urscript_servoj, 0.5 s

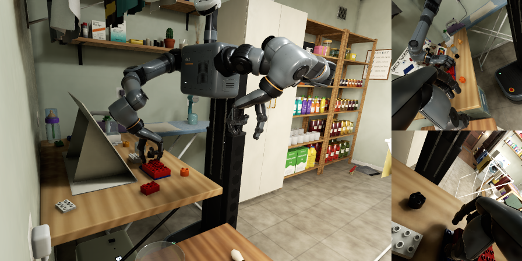R joints 71 9 -78 65 111 -83 -100, 437 120 31, -1 2 -100, -96 29 1, 24, tips 17 18 123, 26 74 125, 6 44 75, -13 40 67. L joints -45 70 47 118 119 -87 -73, 315 458 195, 1 0 -100, -24 97 0, 43, tips 17 -17 124, 26 -76 125, 6 -76 125, -13 -41 67. Torso joints 780. Base. Camera 854 854 347, -64 -74 -23, -76 65 5
servoj([1.2437, 0.1556, -1.3539, 1.1347, 1.9304, -1.4453, -1.7424]) # right
rq_move(190) # right
set_thumb([0.017, 0.018, 0.123]) # right
set_index([0.026, 0.074, 0.125]) # right
set_middle([0.006, 0.044, 0.075]) # right
set_ring([-0.013, 0.040, 0.067]) # right
servoj([-0.7847, 1.2277, 0.8210, 2.0515, 2.0716, -1.5174, -1.2806]) # left
rq_move(140) # left
set_thumb([0.017, -0.017, 0.124]) # left
set_index([0.026, -0.076, 0.125]) # left
set_middle([0.006, -0.076, 0.125]) # left
set_ring([-0.013, -0.041, 0.067]) # left
set_torso([0.780])
set_base([0.000, 0.000, 0.0000])

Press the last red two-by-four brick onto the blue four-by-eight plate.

servoj([1.2121, 0.2176, -1.3716, 1.2908, 1.9088, -1.3974, -1.6635]) # right
set_thumb([0.017, 0.019, 0.123]) # right
set_middle([0.006, 0.044, 0.074]) # right
set_ring([-0.013, 0.041, 0.066]) # right
servoj([-0.7838, 1.2287, 0.8197, 2.0509, 2.0713, -1.5168, -1.2802]) # left
set_thumb([0.016, -0.016, 0.124]) # left
set_base([0.000, 0.000, 0.0003])
